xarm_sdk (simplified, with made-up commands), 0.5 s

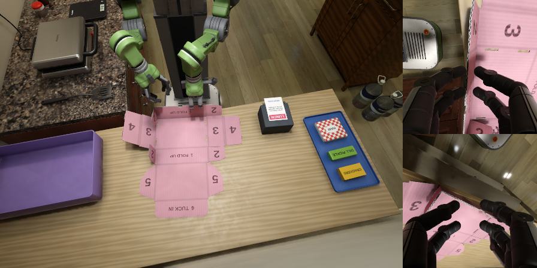R 425 -78 135, 11 29 -95, -63 76 16, 29, tips 18 -22 147, 18 23 146, -18 23 146, -18 -23 147. L 446 66 86, 10 -1 -99, 99 4 10, 11, tips 19 13 145, 18 -13 146, -18 -14 146, -18 13 146. Base. Camera 987 109 897, -43 -3 -90, 3 100 -4
right.set_servo_cartesian([425.1, -78.3, 135.3, 170.7, 15.5, -143.1])
right.set_gripper_position(195)
right.move_thumb(18.1, -22.1, 146.8)
right.move_index(18.4, 22.8, 146.5)
right.move_middle(-18.4, 22.8, 146.5)
right.move_ring(-18.4, -22.9, 146.7)
left.set_servo_cartesian([445.8, 65.9, 85.5, 174.2, 0.9, 92.3])
left.set_gripper_position(72)
left.move_thumb(18.5, 13.3, 145.3)
left.move_index(18.4, -13.4, 146.4)
left.move_middle(-18.4, -13.7, 145.6)
left.move_ring(-18.4, 13.0, 146.4)
base.move(0.0, 0.0, 0.0)

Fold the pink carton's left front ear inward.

right.set_servo_cartesian([436.2, -70.3, 136.6, 180.6, 9.4, -114.8])
right.set_gripper_position(172)
right.move_thumb(18.1, -20.3, 146.1)
right.move_index(18.4, 20.4, 145.8)
right.move_middle(-18.4, 20.7, 145.8)
right.move_ring(-18.4, -21.3, 146.6)
left.set_servo_cartesian([432.4, 86.4, 104.0, 183.0, 7.7, 122.9])
left.set_gripper_position(445)
left.move_thumb(18.5, 41.6, 146.7)
left.move_index(18.4, -40.6, 146.5)
left.move_middle(-18.4, -41.3, 146.5)
left.move_ring(-18.4, 41.3, 146.5)
base.move(0.0, 0.1, 0.0)
